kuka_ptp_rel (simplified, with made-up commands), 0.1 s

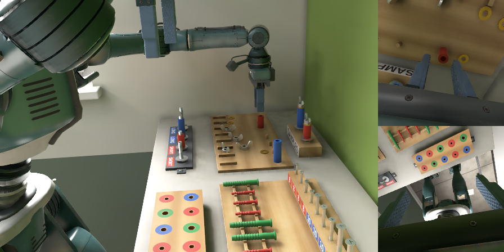R joints 113 20 -68 97 -62 115 -92, 349 -50 1229, 0 0 -100, 0 -100 0, 110. L joints 72 66 -70 69 83 -91 11, 486 519 932, 0 -1 -100, -18 98 -1, 36. Torso joints 401. Base. Camera 512 -681 1333, -19 92 -36, 98 18 -7

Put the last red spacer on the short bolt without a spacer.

L: PTP_REL {A1 -0.06, A2 -0.18, A3 -0.03, A4 -0.41, A5 -0.04, A6 0.15, A7 -0.23}
